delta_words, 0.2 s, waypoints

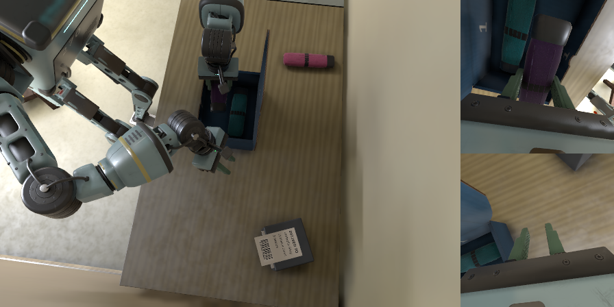R -7 879 257, 47 86 -18, -33 -1 -94, 30. L -34 881 511, 0 100 2, -100 0 3, 49. Base. Camera 986, 0 95 31, 100 0 0

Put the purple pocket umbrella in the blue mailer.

R right 0 L left 5 down 27 near 32 cw 5 tipright 1 close 7 B500500500
